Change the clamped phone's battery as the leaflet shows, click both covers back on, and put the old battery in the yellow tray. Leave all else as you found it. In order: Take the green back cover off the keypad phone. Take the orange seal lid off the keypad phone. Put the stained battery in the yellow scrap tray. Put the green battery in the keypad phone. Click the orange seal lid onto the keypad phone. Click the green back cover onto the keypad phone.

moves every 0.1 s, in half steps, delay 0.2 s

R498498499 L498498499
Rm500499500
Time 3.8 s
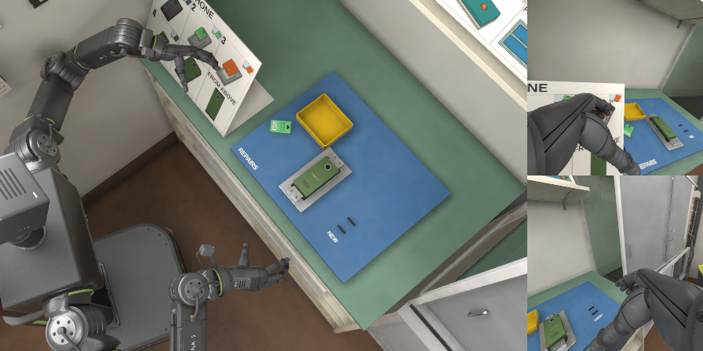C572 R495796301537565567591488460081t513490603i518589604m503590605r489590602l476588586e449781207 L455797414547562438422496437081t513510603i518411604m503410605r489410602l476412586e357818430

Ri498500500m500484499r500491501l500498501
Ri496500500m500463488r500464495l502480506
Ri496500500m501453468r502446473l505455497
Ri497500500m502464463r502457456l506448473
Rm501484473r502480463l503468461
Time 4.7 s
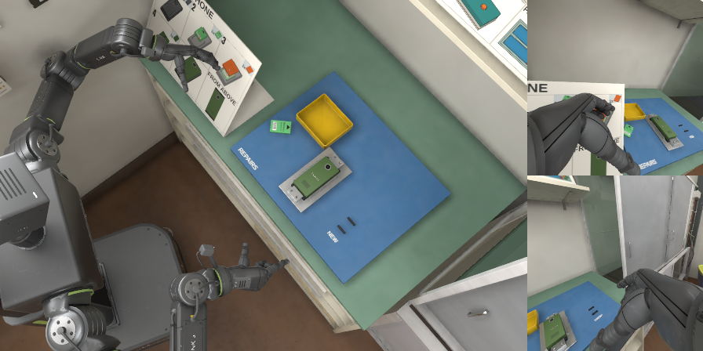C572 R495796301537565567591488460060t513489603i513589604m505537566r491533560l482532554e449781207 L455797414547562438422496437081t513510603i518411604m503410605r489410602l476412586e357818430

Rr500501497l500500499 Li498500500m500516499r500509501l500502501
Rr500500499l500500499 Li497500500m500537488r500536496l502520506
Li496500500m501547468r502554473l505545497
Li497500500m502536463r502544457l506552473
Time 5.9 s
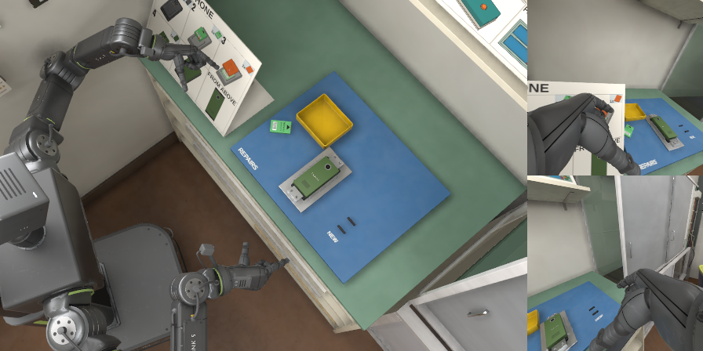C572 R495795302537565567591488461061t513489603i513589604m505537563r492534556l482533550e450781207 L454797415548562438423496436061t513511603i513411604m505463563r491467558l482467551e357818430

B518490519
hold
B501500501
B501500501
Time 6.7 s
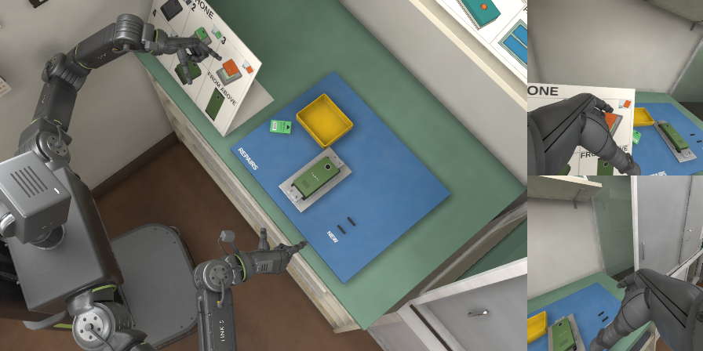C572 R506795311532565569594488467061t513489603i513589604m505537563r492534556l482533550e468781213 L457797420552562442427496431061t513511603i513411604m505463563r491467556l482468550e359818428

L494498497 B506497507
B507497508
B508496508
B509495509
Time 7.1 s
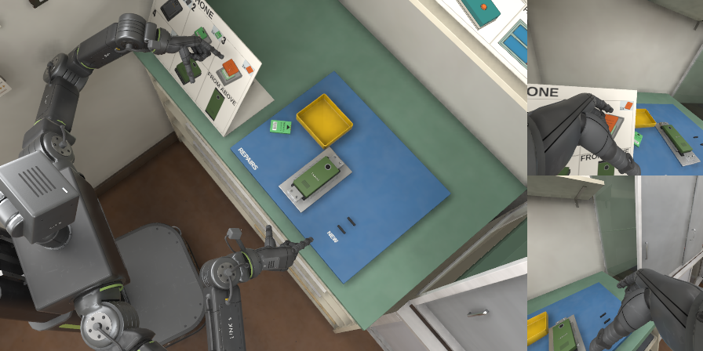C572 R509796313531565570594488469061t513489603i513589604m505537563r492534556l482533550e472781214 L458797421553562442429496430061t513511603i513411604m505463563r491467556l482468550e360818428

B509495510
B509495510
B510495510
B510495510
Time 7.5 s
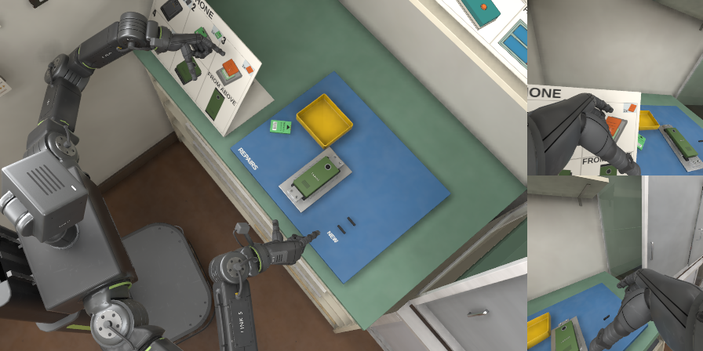C572 R513796316529565571595489472061t513489603i513589604m505537563r492534556l482533550e478781217 L459797423555562444431496428061t513511603i513411604m505463563r491467556l482468550e360818427

B510495511
B510495511
B510495511
B510495511
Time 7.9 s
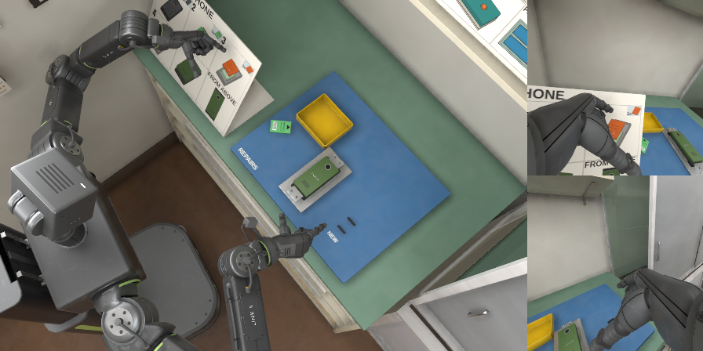C572 R517796320527565571596488475061t513489603i513589604m505537563r492534556l482533550e485781220 L460797426556562446433496426061t513511603i513411604m505463563r491467556l482468550e361818427

B510495510
B510495510
B509496509
B508496509
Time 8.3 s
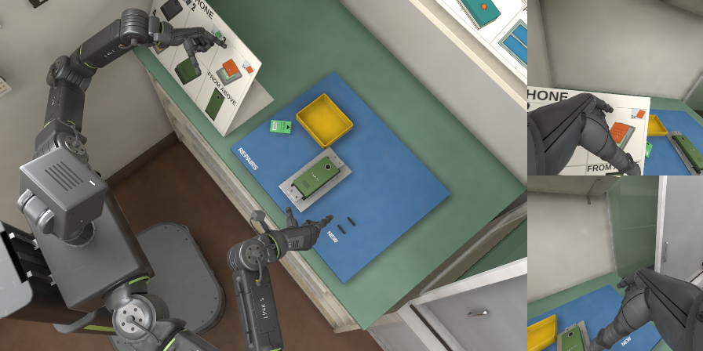C572 R521796324525565572597488477061t513489603i513589604m505537563r492534556l482533550e492781223 L461797428558562447435496424061t513511603i513411604m505463563r491467556l482468550e362818426

B508496508
B507496508
B506497507
B505497506
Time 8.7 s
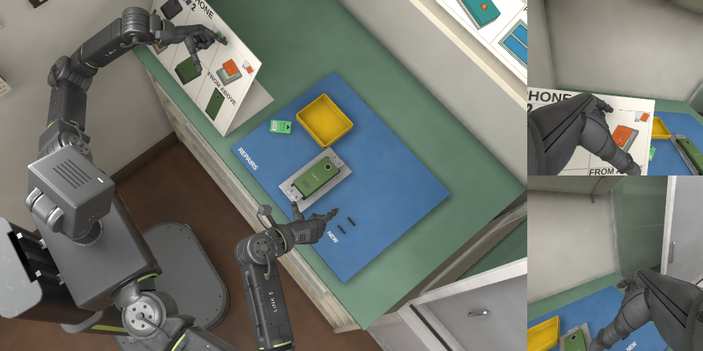C572 R524796328523565573597488480061t513489603i513589604m505537563r492534556l482533550e498781226 L462797430559562449437496423061t513511603i513411604m505463563r491467556l482468550e362818426

B505497505
B504498504
B503499503
hold
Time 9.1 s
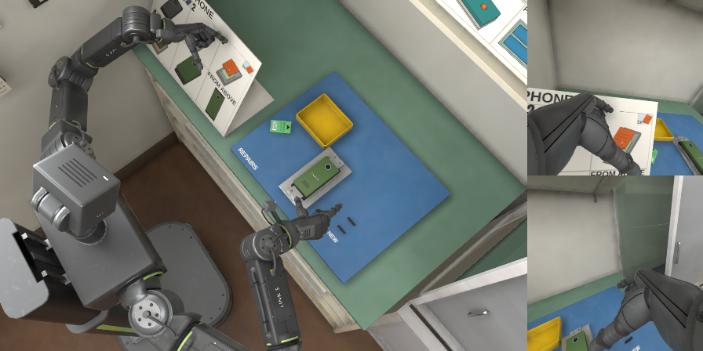C572 R526796330522565573598488481061t513489603i513589604m505537563r492534556l482533550e502781228 L462797432560562450438496421061t513511603i513411604m505463563r491467556l482468550e363818426

B501499501
hold
hold
B501500501
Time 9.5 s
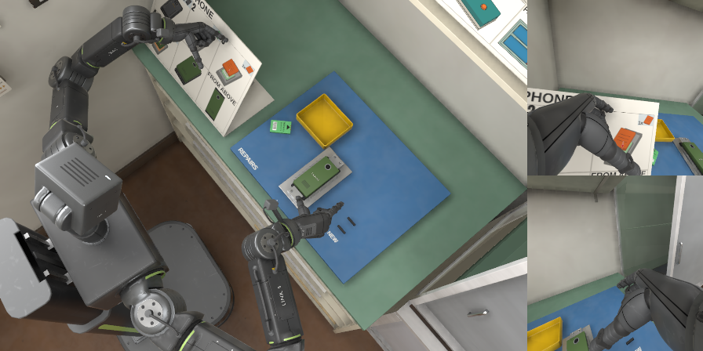C572 R526796331521565573598488482061t513489603i513589604m505537563r492534556l482533550e503781229 L462797432560562450439496421061t513511603i513411604m505463563r491467556l482468550e363818426

B502499502
B502499503
B502499503
B503499503
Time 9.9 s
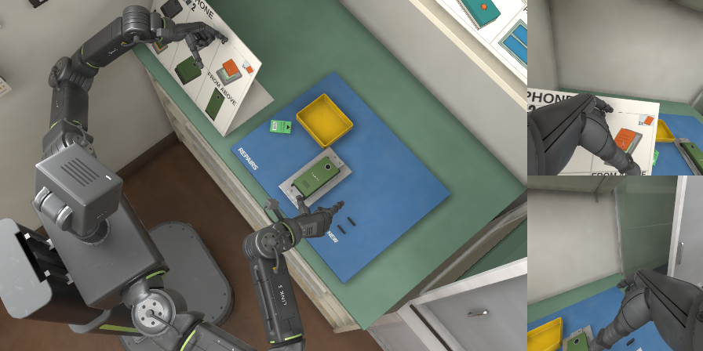C572 R527796332521565573598488482061t513489603i513589604m505537563r492534556l482533550e504781229 L462797432560562450439496421061t513511603i513411604m505463563r491467556l482468550e363818425

B503498503
B503498503
B504498504
B505498504
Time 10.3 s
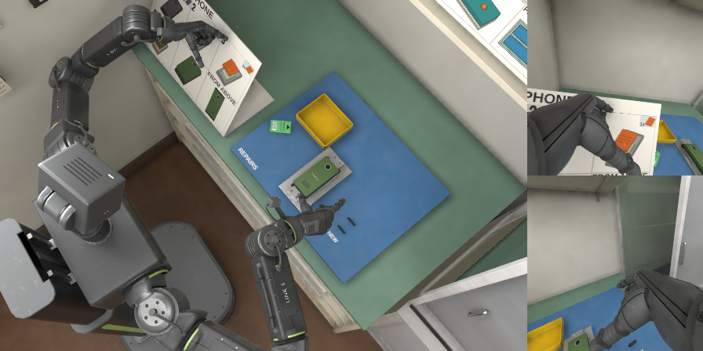C572 R528796333520565573598488483061t513489603i513589604m505537563r492534556l482533550e506781230 L462797433561562451440496420061t513511603i513411604m505463563r491467556l482468550e363818425

B504498505
B504498505
B505498505
B505497505
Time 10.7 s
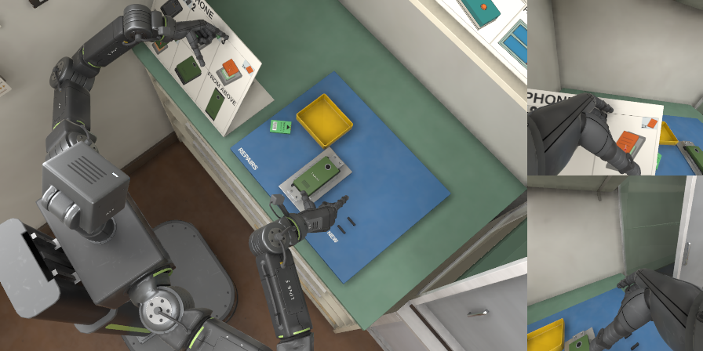C572 R530796335519565574598489484061t513489603i513589604m505537563r492534556l482533550e509781232 L463797434561562452441496420061t513511603i513412604m505463563r491467556l482468550e364818425

B505497505
B505497506
B505498506
Li499498499 B505498505
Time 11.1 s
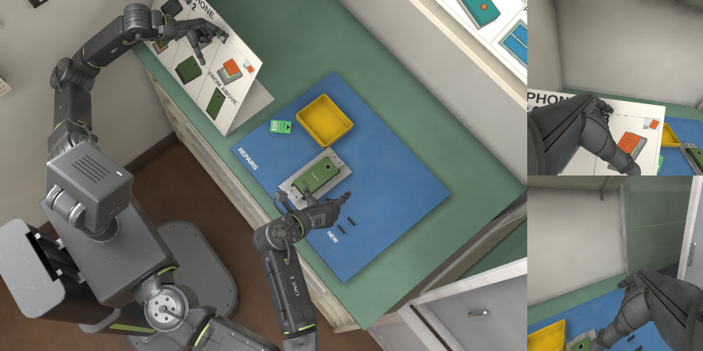C572 R531796337518565574598488486061t513489603i513589604m505537563r492534556l482533550e512781234 L463797435562562452442496419060t513511603i513412604m505463563r491467556l482468550e364818425

B505497505
B505497505
B505497505
Li500498499 B505498505
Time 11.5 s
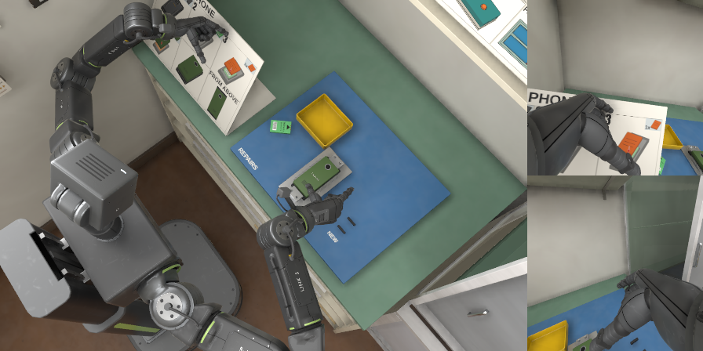C572 R533796340517565574599488487061t513489603i513589604m505537563r492534556l482533550e515781236 L463797437563562453443496418061t513511603i513412604m505463563r491467556l482468550e365818425

B504498505
B504498504
B504498504
B504498504
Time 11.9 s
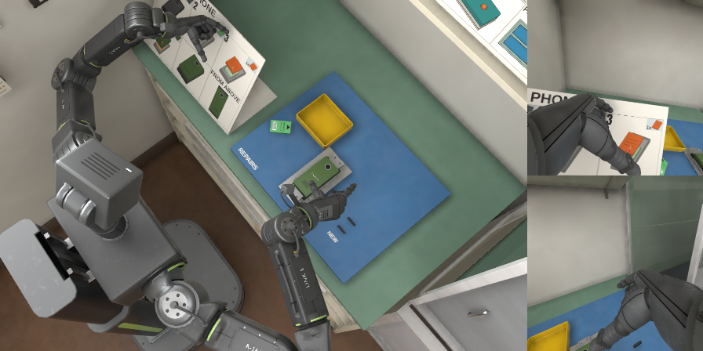C572 R535796342516565574599489489061t513489603i513589604m505537563r492534556l482533550e518781238 L463797438564562454444496417061t513511603i513411603m505463563r491467556l482468550e365818424

B503498504
Li500499499 B502499503
Li500501500 B502499502
Li500502501 B502499502
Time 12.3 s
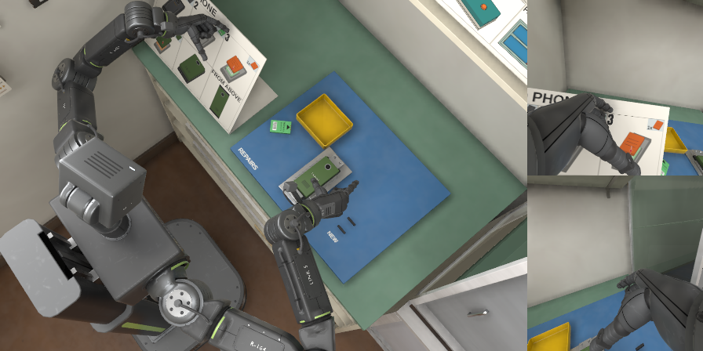C572 R536796343515565575599489490061t513489603i513589604m505537563r492534556l482533550e521781239 L463797439564562455445496417061t513511603i513411603m505463563r491467556l482468550e365818424

Li500501501
Li500500501 B501500501
Li500498500
hold
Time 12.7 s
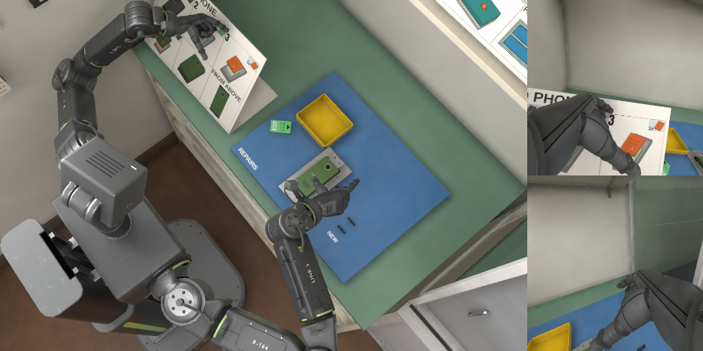C572 R536796344515565575599489490061t513489603i513589604m505537563r492534556l482533550e522781240 L464797439564562455445496416060t513511603i513413604m505463563r491467556l482468550e365818424

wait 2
Li500498499 E498501
E481507
E452518
Li500498499 E417531
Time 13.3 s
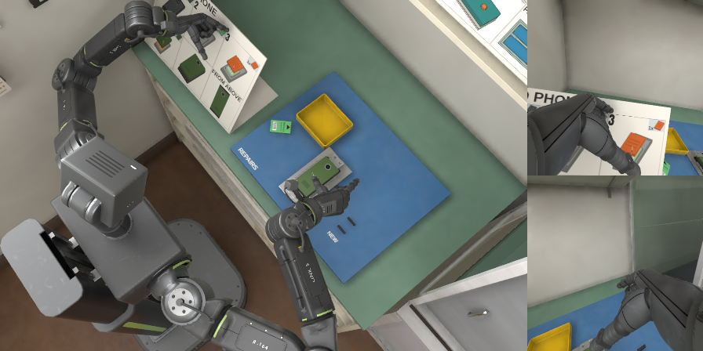C572 R536796344515565575599488490061t513489603i513589604m505537563r492534556l482533550e522781240 L463797439564562455446496416060t513511603i513412604m505463563r491467556l482468550e366818424

E390542
E380546
E390542
E419531
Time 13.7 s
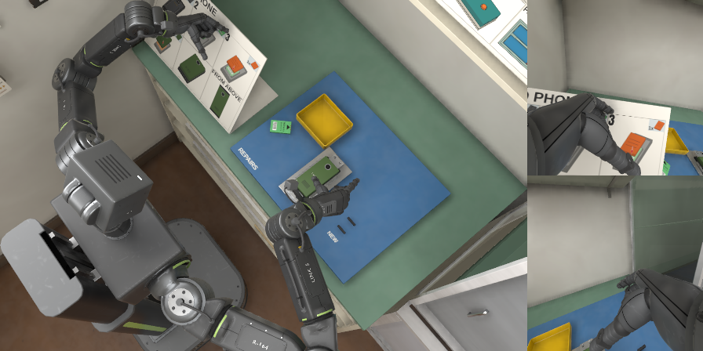C572 R536796344515565575599488490061t513489603i513589604m505537563r492534556l482533550e522781240 L463797439564562455445496416059t513511603i513414605m505463563r491467556l482468550e366818424

hold
hold
hold
hold
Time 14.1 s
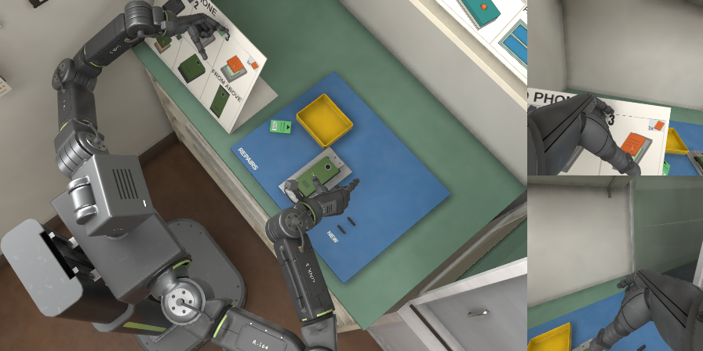C572 R536796344515565575599488490061t513489603i513589604m505537563r492534556l482533550e522781240 L463797439564562455445496416059t513511603i513414605m505463563r491467556l482468550e366818424

hold
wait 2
R498502499499498497500t500505501i500496501 L501494490504502499500t500495501i500505500e497490503
R497504501496494492500 L507490479508506500500t500489501i500505500e496482507
R496512505492486485500t500505501i500495501 L517482457518514502500t500492501i500503500e496464513
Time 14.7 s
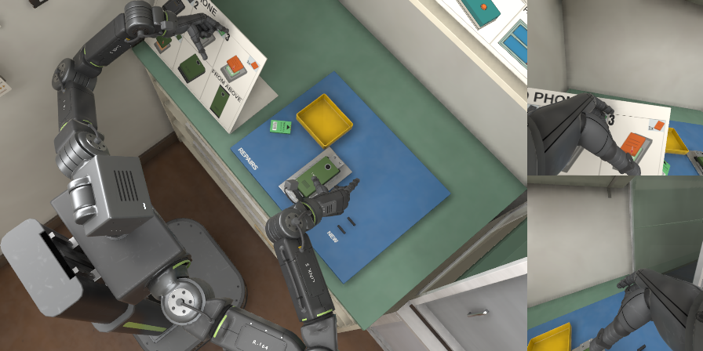C572 R536796344515565575599488490061t513489603i513589604m505537563r492534556l482533550e522781240 L463797439564562455445496416059t513511603i513414605m505463563r491467556l482468550e366818424

R496518507486478479500t500505501i500495501 L526474437527520500500t500494500i500499499e497450518
R497524510483472474500t500514502i500485502m501500498r500500498l500500499 L533466420534526500500t500495500i500497498e514450521
R496526511480470469500t500504501i500496501m501500500r500501500l501500500 L539464409538528499500e533456523
R496528511481468467500t500511501i500489501m500500498r500500499l500500499 L540462406540530500500t500489501i500504501m500500499r500500499l500500499e549466524
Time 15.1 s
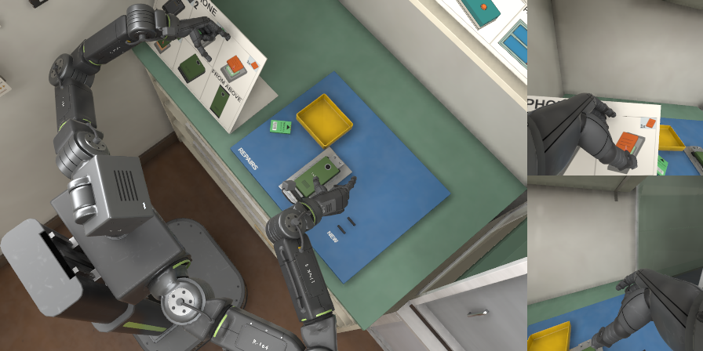C572 R536797345515567573598482497052t513495605i513583605m505537563r492534556l482533550e522781240 L466795434561566457441503420046t513501605i513422607m505463562r491467556l482468550e365813426

R496528513479468466500t500494499i500507499m500500501r500500501l500500501 L542462404542532500500t500499500i500494498m501500500e559464525
R496528513479466466500 L541466408542532500500i500496498e560460523
R494528513479466466500 L541468410542532500500l501500500e561452521
R494528513479466466500t500497499 L541476416542532500500i500502499e566458516
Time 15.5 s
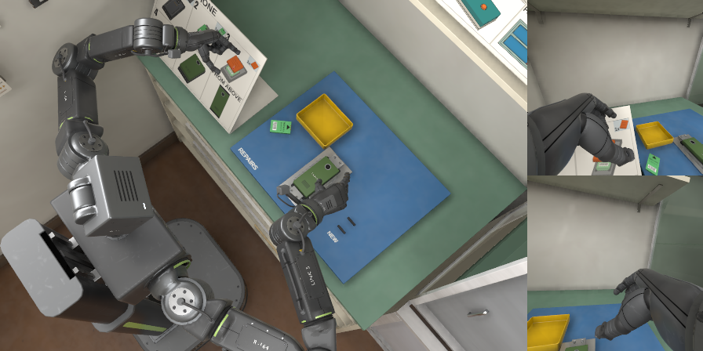C572 R536802347515572568592465517038t513505606i513573607m505537561r492534555l482533549e522783239 L472790420555575463429519432037t513493605i513424607m505463562r492467556l482467550e371806430

R494528513481468467500 L541480421542532500500i500504500e567462514
R494530513481468467500 L541488429542532500500t500484500i500516501m500500499r500499499l500500499e566466510
R494530513481468467500 L540492433542532500500t499500500i500502500m499500500r500499500l500500501e563464507
R494530513479466466500 L539498441542532500500t500503500l500500501e555464505
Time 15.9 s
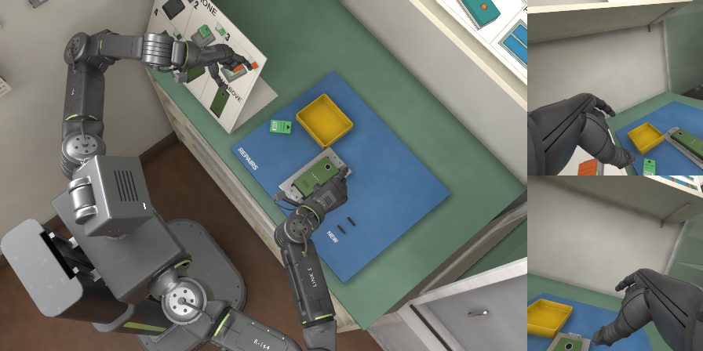C572 R535807349517577562579452538049t513497605i513581606m505537562r492534556l482533550e521784238 L479786407548583473418532452042t513497604i513422605m506463562r492467555l482467550e381800433

R494528513479466466500 L538502445540532500500r500500501l500500501e556474501
R494528513479466466500 L538510451540530500500e555482498
R493528515479468466500 L539514456540530500500e556492496
R491528514479468466500 L539522462542530500500e554496494
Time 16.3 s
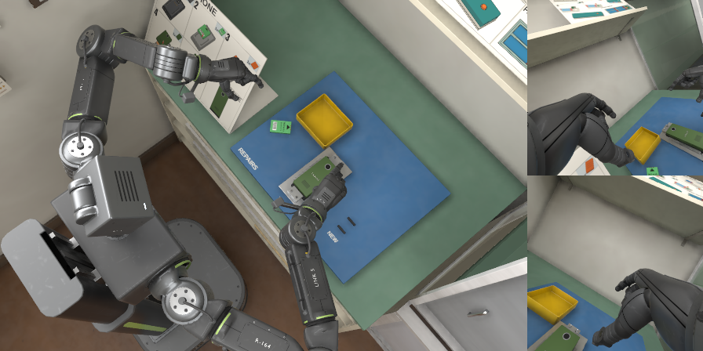C572 R535812352521580556560444557049t513497605i513581606m505537562r492534556l482533550e521785238 L486786397544589485412540476039t513496605i513425605m505463562r492466555l482467550e391794434

R493528515479468466500 L539526468542532500500e550502493
R494528513479466466500 L537532474542530500500
R493530515479466466500 L538536478542530500500
R494530513479466466500 L537540482542530500500
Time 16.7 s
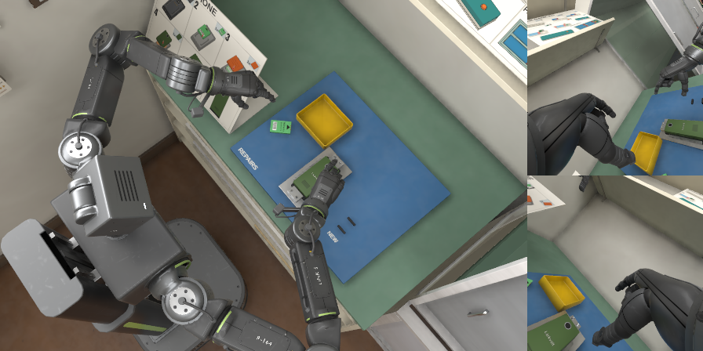C572 R534817354527582551538443573049t513497605i513581606m505537562r492534556l482533550e522785240 L492789391542591499409542501041t513497605i513424605m505463562r492466556l482467550e399793433

R491530514479468466500 L538546487541530502500
R492528512479468466500 L536552492541532502500
R491528514479468466500 L537556497540532500500
R494530513479468466500 L537560503540532500500e516504495
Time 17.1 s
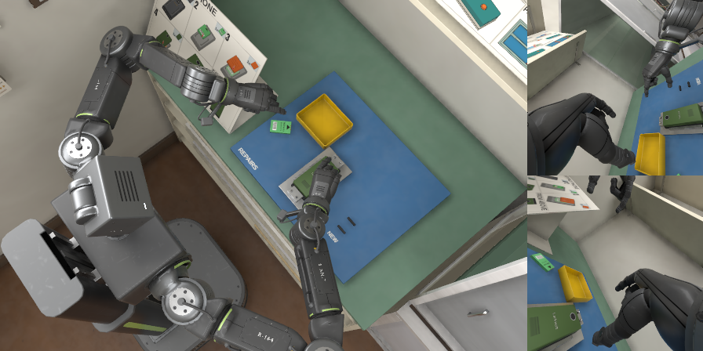C572 R534822356533582546512447584049t513497605i513581606m505537562r492534556l482533550e523784242 L499795388542590513411538526041t513497605i513424605m505463562r492466556l482467550e406794432

R491530514478468468500 L538564506540530500500e508456500
R494530513478468468500 L537570509542530500500e499400502
R492530512479466466500 L535574515542530500500e503370497
R492530512479466466500 L534578525542530500500e515372486
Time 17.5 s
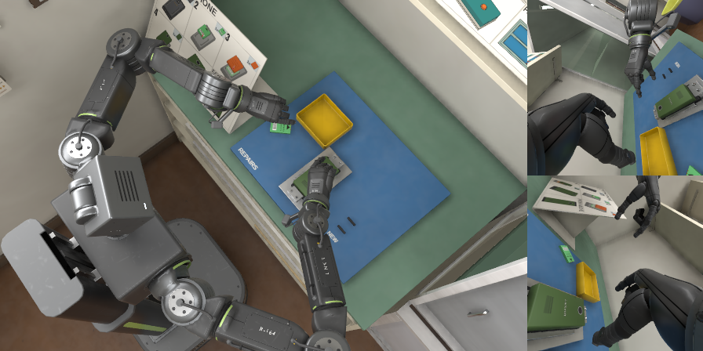C572 R533827358541580544487458590049t513497605i513581606m505537562r492534556l482533550e525782246 L506805389545586525418529549041t513497605i513424605m505463562r492466556l482467550e409794431

R492530512479466466500 L532582531539530502500e529390475
R493530515479468466500 L530580532539528502500e538418472
R494530513479468466500 L527574529535526502500e544446472
R494528513478470468500 L521556521529520501500e538470478
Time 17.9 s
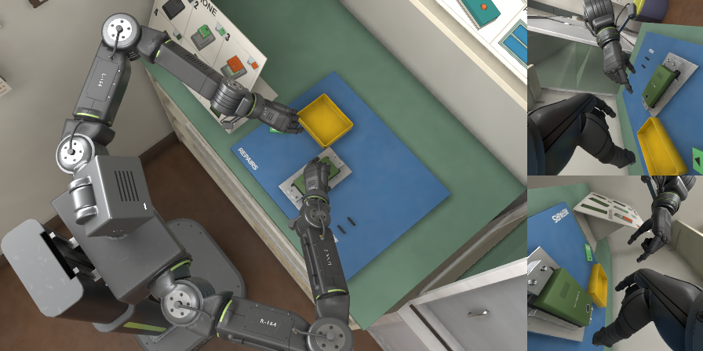C572 R532832360547577543463473589049t513497605i513581606m505537562r492534556l482533550e526777252 L512818392550578537428515568041t513497605i513424605m505463562r492466556l482467550e411775430

R493526510480472471500 L515540513521516500500
R493520508484478476500 L506520506
R494512505490484484500
R497506503 L498502499
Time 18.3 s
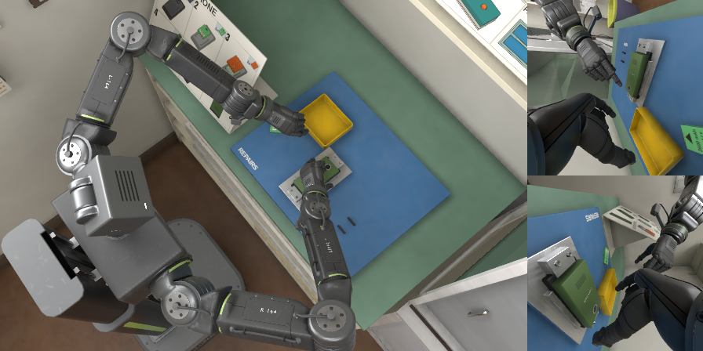C572 R532837363554573543445492583049t513497605i513581606m505537562r492534556l482533550e527770260 L517828396555571543437502578041t513497605i513424605m505463562r492466556l482467550e417768426

hold
R498500499499498497500
hold
hold
